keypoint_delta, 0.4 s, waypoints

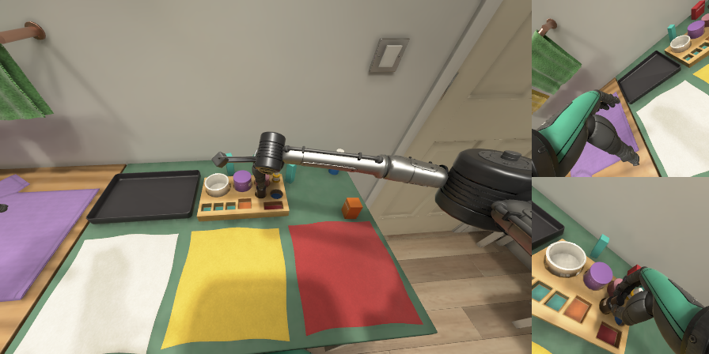R -10 418 406, 1 100 3, -9 -3 100, 13, tips 15 32 124, 24 60 125, 6 61 125, -10 42 56, -22 42 51. L -453 272 142, -1 100 -1, 9 -1 -100, 96, tips 15 12 123, 21 -106 124, 4 -106 125, -13 -107 122, -28 -104 102. Base. Head -5 36. Camera 1282, 1 70 72, 100 -1 0

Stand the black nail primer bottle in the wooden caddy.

R500510500499500513501500487t499511497i499495499m500493497r500499501l500500500 L499500500503500502502498502 B500500500 E501495
